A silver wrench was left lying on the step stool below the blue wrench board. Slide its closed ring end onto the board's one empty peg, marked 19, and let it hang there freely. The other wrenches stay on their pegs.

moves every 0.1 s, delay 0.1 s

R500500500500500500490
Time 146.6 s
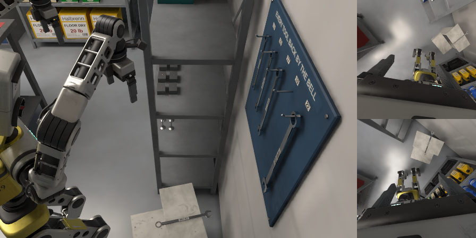C547 R448647420500600500569500428110e421627363 L370647500500600500570500429110e313627473

R501505499500503500500
R503513498500508499482e507503489
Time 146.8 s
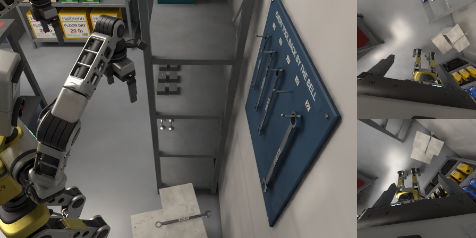C547 R448647420500600500569500428100e421627363 L370647500500600500570500429110e313627473

R506523496501515498500e512507481
R508533494501522497490e515510476
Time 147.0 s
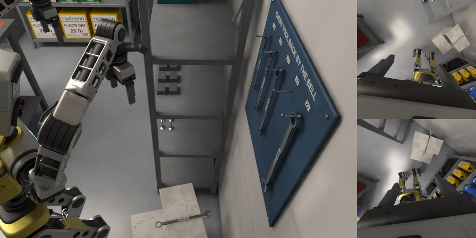C547 R449651420501600500563499422090e422627361 L370647500500600500570500429110e313627473

R509539493501526497500e518513475
R510541494502527497489e521517476
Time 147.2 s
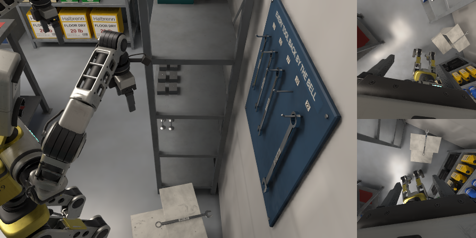C547 R451659418503600500548499412080e426629356 L370647500500600500570500429110e313627473

R510543494503528497500e524521478
R510543493503528497490e525524480
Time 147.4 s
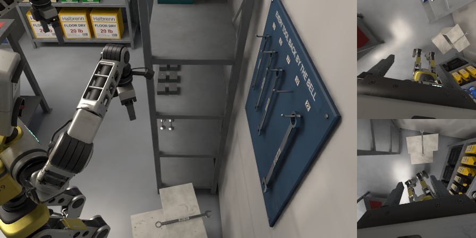C547 R453668417506600501529499404069e430633351 L370647500500600500570500429110e313627473

R510542493503528497500e525525482
R510542494504528497491e524527484
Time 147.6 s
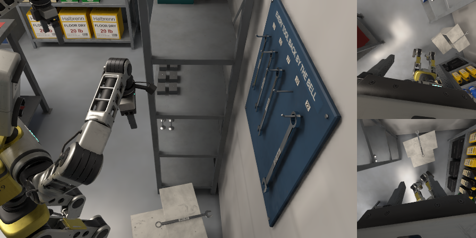C547 R456678415509600502508501400059e436638346 L370647500500600500570500429110e313627473

R510542494504528497500e523530486
R510542493504528497500e523533487
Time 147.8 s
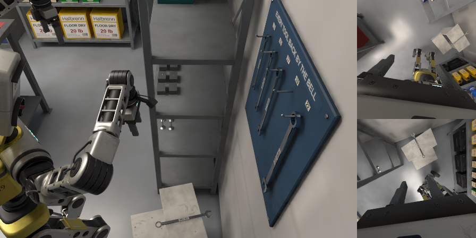C547 R458687414512599503487504401051e441644343 L370647500500600500570500429110e313627473

R510542493505528497500e521534488
R509543493506528497500e519535489
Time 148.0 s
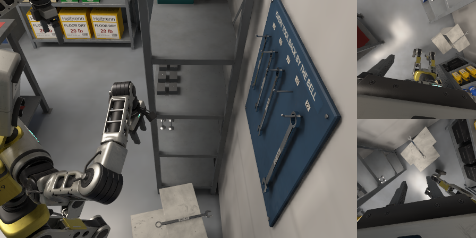C547 R459694413514599503472506404051e446651340 L370647500500600500570500429110e313627473

R509543493506528497500e515533490
R510542493506528497500e512530491
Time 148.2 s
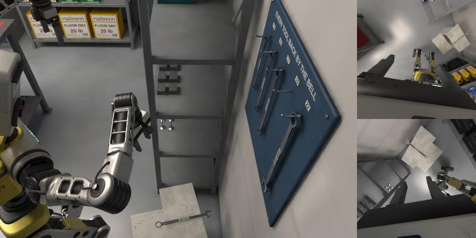C547 R462706411517598504448513415051e450659338 L371647500500600500570500429110e313627473

R510542493506528498500e508526491
R510542493507528498500e506526491
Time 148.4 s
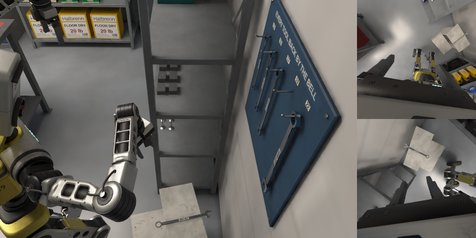C547 R464715410520598504432517429051e453665336 L371647500500600500570500429110e313627473

R510542493507527497500e505525490
R510542494508527497500e505527493
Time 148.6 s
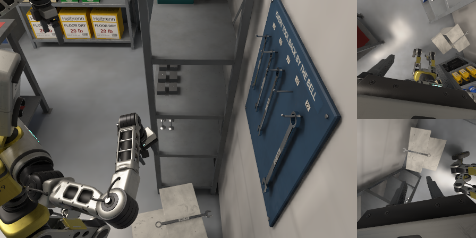C547 R466724408523597505419522446051e454671334 L370647500500600500570500429110e313627473

R509542494508527498500
R509543493508527498500
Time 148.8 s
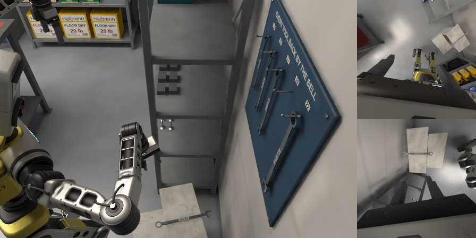C547 R469734407526596506410526464051e456676332 L370647500500600500570500429110e313627473

R510543493509527498500e501522494
R510542493510527498500
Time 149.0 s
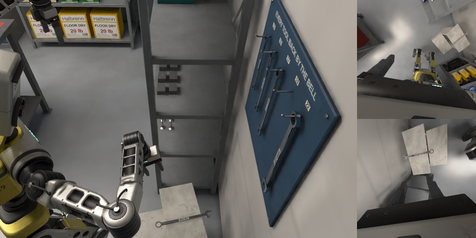C547 R470741406528596506406528480051e456681331 L371647500500600500570500429110e313627473

R510542494510527498500
R509542494510527498500e501517499
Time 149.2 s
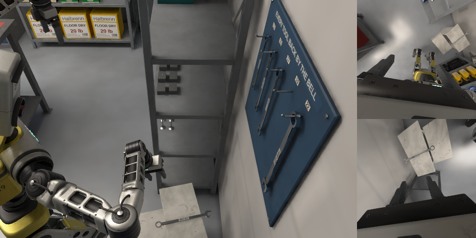C547 R473753404531595507405531507051e456686330 L371647500500600500570500429110e313627473

R509542495510526498500
R509542495510526498500
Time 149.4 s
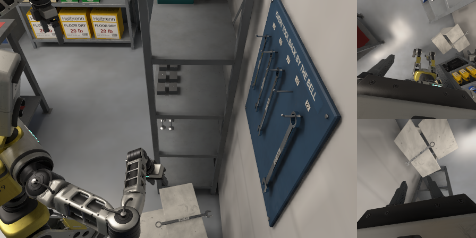C547 R475762403534594507409531528051e457689330 L370647500500600500570500429110e313627473

R509542495511526498500
R508543495512526498500
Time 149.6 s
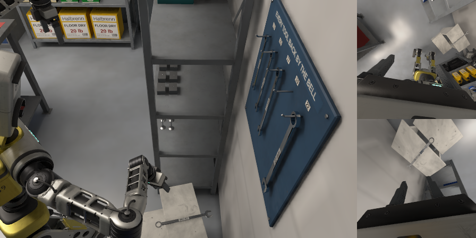C547 R476769402536593507414530543051e457692331 L370647500500600500570500429110e313627473

R508543496512526498500
R508543497512526499500
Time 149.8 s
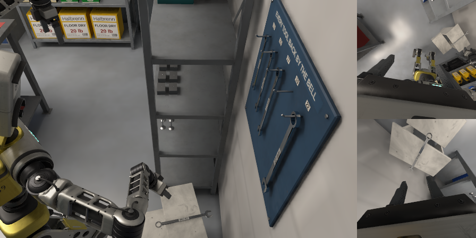C547 R479781401539592508428525565051e458695332 L370647500500600500570500429110e313627473

R508542498513526499500
R508542498514525498500
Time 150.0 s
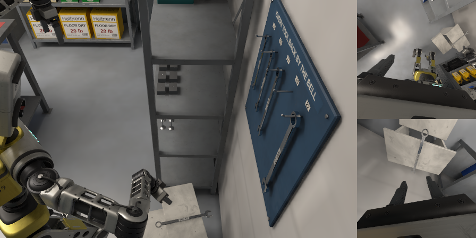C547 R481790400541591508443519580051e459699335 L370647500500600500570500429110e313627473

R507540499513523498500e503520516
R506536500511521499500e502519515
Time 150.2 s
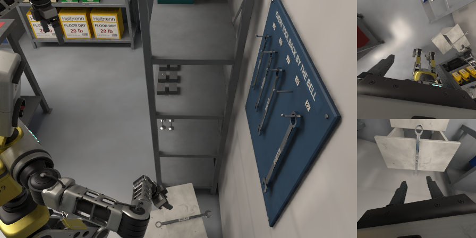C547 R482800400544589509459511590051e460703338 L370647500500600500570500429110e313627473

R504527500509516500500e501515512
R502517500506510500500e500510506
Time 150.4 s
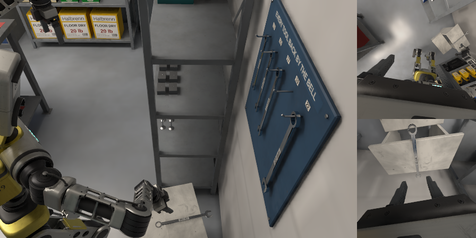C547 R483807400546588510472504596051e460708342 L371647500500600500570500429110e313627473

R501508500503505500500
hold
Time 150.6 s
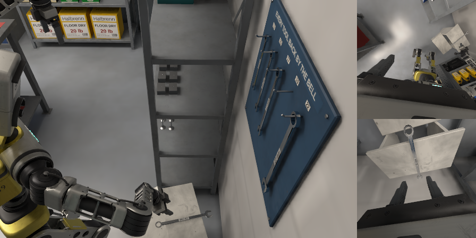C547 R484810400547588510478500598051e461710343 L370647500500600500570500429110e313627473

hold
R501501500
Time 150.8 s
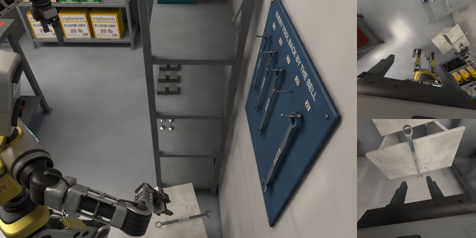C547 R484810400547588510479500598051e460711344 L370647500500600500570500429110e313627473

R505508501
R510517502
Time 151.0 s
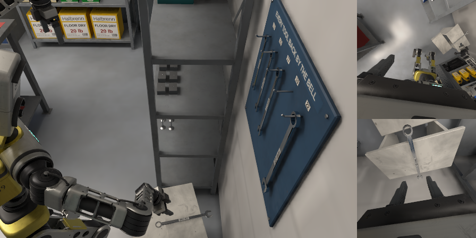C547 R484811400547588510479500598051e460711344 L370647500500600500570500429110e313627473

R516527503
R520534504
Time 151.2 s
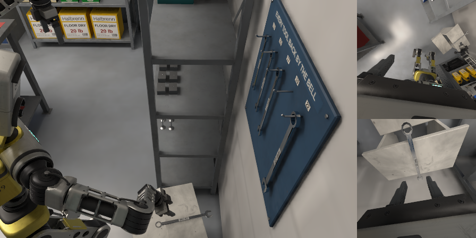C547 R487815401547588510479500598051e461713346 L370647500500600500570500429110e313627473

R522539505500500499500
R523540506e494526531
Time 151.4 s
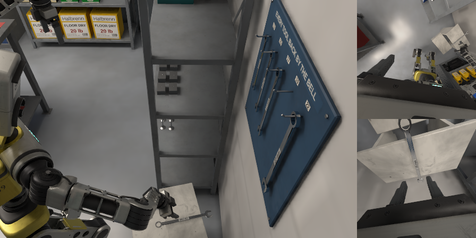C547 R492824402547588510479500598051e460717351 L370647500500600500570500429110e313627473

R523541506e491528535
R523540505
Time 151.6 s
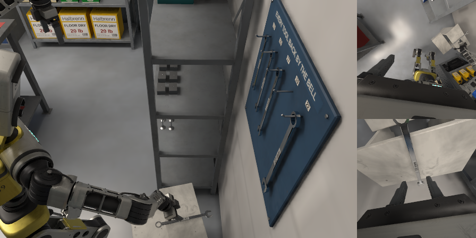C547 R497833403547588510479500598051e459723357 L371647500500600500570500429110e313627473

R518536503
R514529502
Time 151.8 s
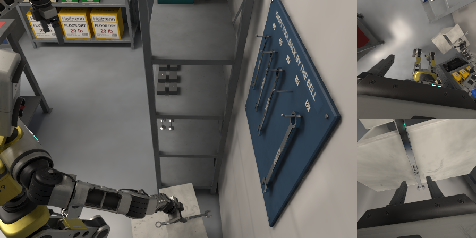C547 R502841404547588510479500598051e456730365 L371647500500600500570500429110e313627473

R509521502
R506513502
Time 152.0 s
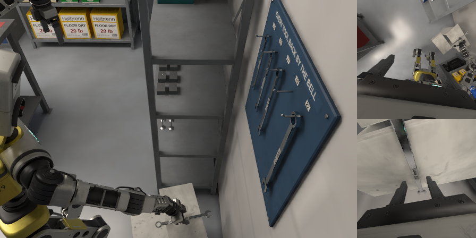C547 R504847404547588510479500598051e451737371 L370647500500600500570500429110e313627473

R503507501
hold
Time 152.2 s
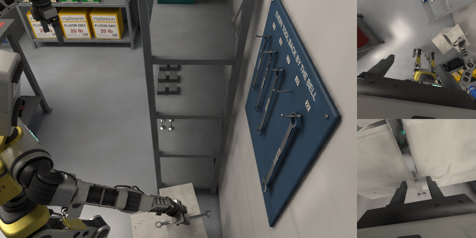C547 R505850405547588510479500598051e448741375 L370647500500600500570500429110e313627473

hold
hold
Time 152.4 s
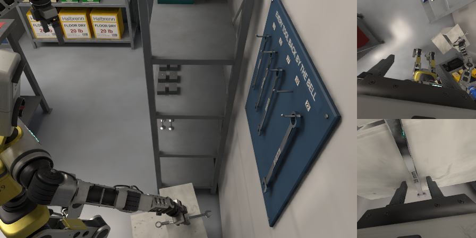C547 R505850405547588510479500598051e447742376 L370647500500600500570500429110e313627473

R500501500
R500501500500501500460
R500500500500500500460
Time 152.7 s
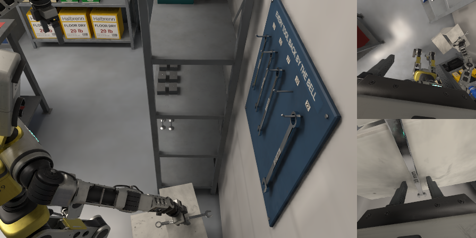C547 R505850405547588510479500598051e447742376 L370647500500600500570500429110e313627473

R500499500500500500461
hold
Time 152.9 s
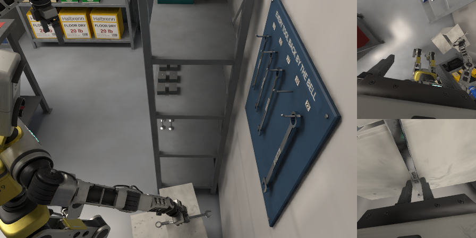C547 R505850405547588510479500598015e446742376 L370647500500600500570500429110e313627473

hold
R500494500
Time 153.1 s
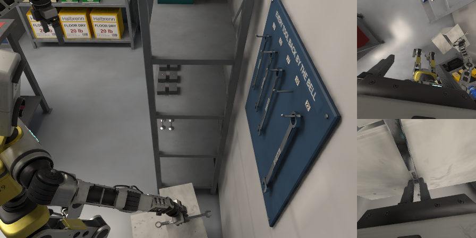C547 R505850405547588510479500598015e447742376 L371647500500600500570500429110e313627473

R499486500
R497474499
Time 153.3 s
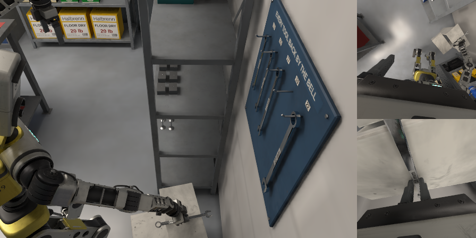C547 R505849405547588510479500598015e448741375 L371647500500600500570500429110e313627473

R495464499
R495464499
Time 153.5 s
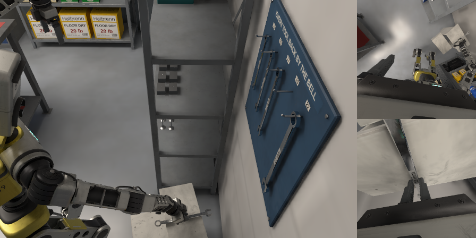C547 R504844405547588510479500598015e452735370 L371647500500600500570500429110e313627473

R496472499
R498485500
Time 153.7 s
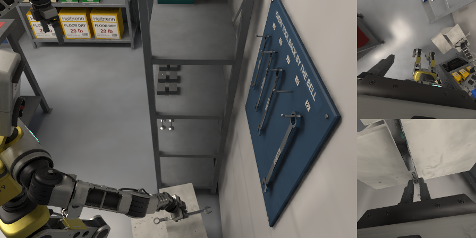C547 R503836404548587510479500598015e457728364 L371647500500600500570500429110e313627473

R499495500
hold
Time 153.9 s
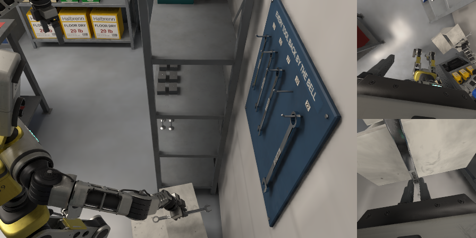C547 R503833404547587510479500598015e458725362 L371647500500600500570500429110e313627473

hold
R501491500499497498500
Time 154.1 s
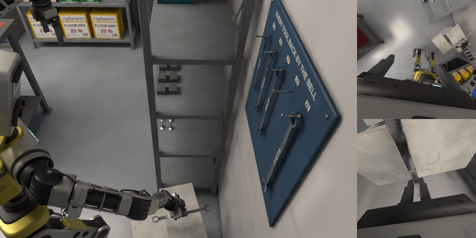C547 R502833404547588510479500598015e458725362 L371647500500600500570500429110e313627473

R501480500497495496500
R502469500494492493500
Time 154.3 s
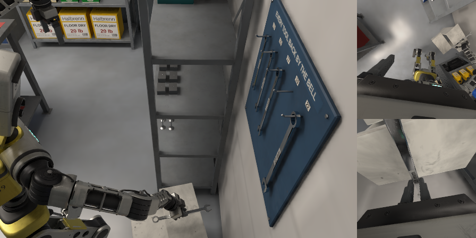C547 R502832404547587510479500598015e459724361 L371647500500600500570500429110e313627473

R502461500492489492500
R502456500491488491500e507473486
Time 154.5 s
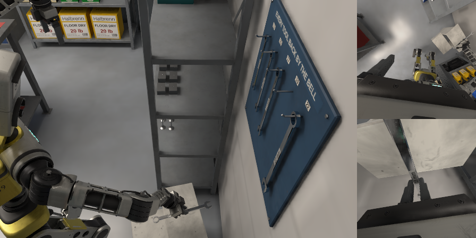C547 R503825404552585509472506596015e460721358 L371647500500600500570500429110e313627473

R502454499490488490500e506472487
R503454498490489490500e504474486
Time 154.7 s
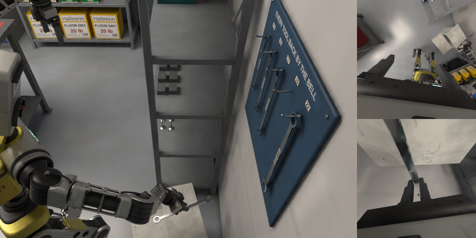C547 R503815404557582509464515592015e462715354 L371647500500600500570500429110e313627473

R504454498489489491500e501480483
R505453498489489491500e498484479
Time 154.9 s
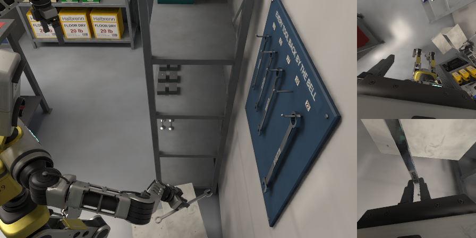C547 R504805404562578508458525587015e462709351 L371647500500600500570500429110e313627473

R505452497488489491500e497484479
R505452496488489490500e497483482
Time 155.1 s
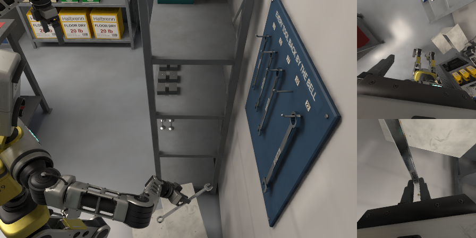C547 R505795403566574507452535581015e462705347 L371647500500600500570500429110e313627473

R506453496488489491500e497483485
R506453495487490491500e496483484
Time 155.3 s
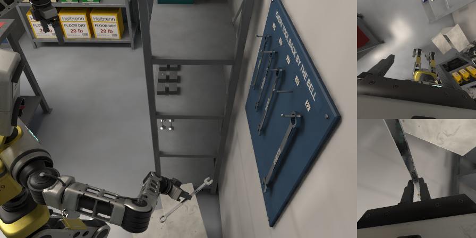C547 R506784403571570507449545573015e462701342 L371647500500600500570500429110e313626473

R507452494487491491500e495485483
R508452493487491491500e494487482
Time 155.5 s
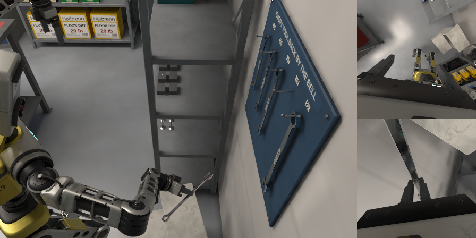C547 R507777402574567506447553566015e461698339 L371647500500600500570500429110e313627473

R508453493486491492500
R508453493485491492500
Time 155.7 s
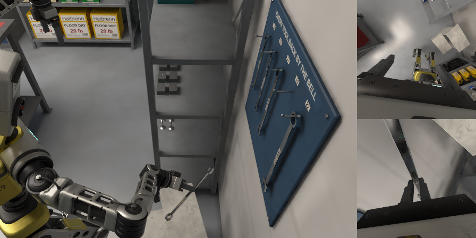C547 R509764400579561505446565554015e459695335 L371647500500600500570500429110e313626473

R509452492485491492500
R510452491485492492500
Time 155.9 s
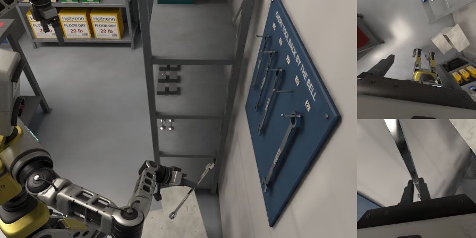C547 R510754398582557504447573542015e457693331 L371647500500600500570500429110e313626474

R510452490485492492500
R510453490485492493500
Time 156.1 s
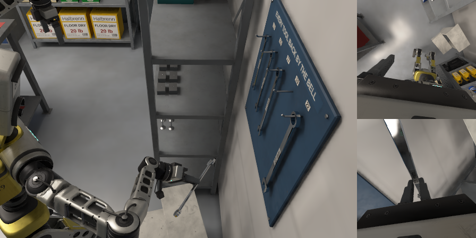C547 R512746397584554504448579533015e455691327 L371647500500600500570500429110e313626474

R510452490485493493500
R510452491484493493500
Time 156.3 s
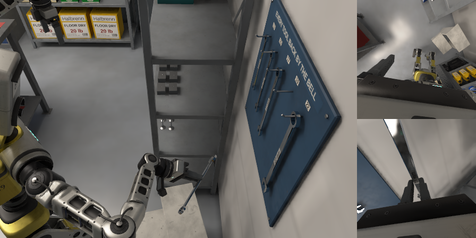C547 R515733394587549503452586518015e453691323 L371647500500600500570500429110e313626474

R509451491483493493500
R509451491483494493500
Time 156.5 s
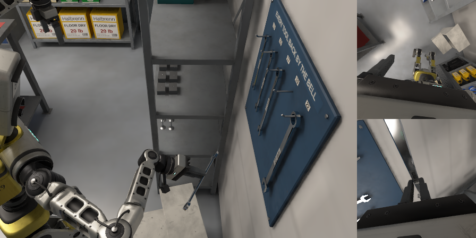C547 R516725393589545502455589508015e452691321 L371647500500600500570500429110e313626474

R508451492484494494500
R507450493484494494500
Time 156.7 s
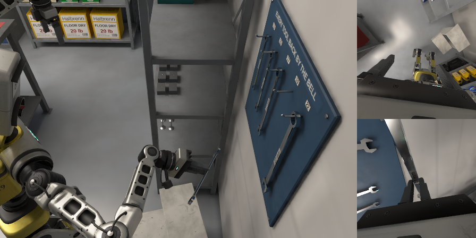C547 R519712390592540501460591491015e451690320 L371647500500600500570500429110e313626474

R507449493483494494500
R506449494482495494500
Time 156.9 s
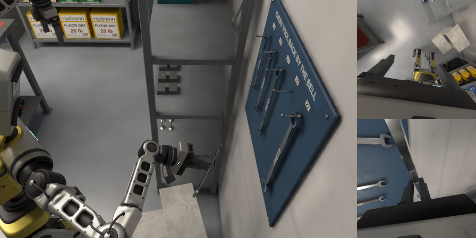C547 R521701389593537501465591478015e450690319 L371647500500600500570500429110e313626474

R505449495483495495500
R504449495483495495500
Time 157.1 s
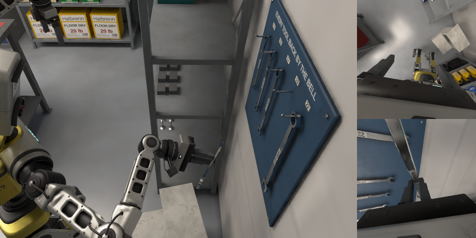C547 R522690387594533500469588465015e450688320 L371647500500600500570500429110e313626474

R504449496482495496500e502484507
R503449497482496496500
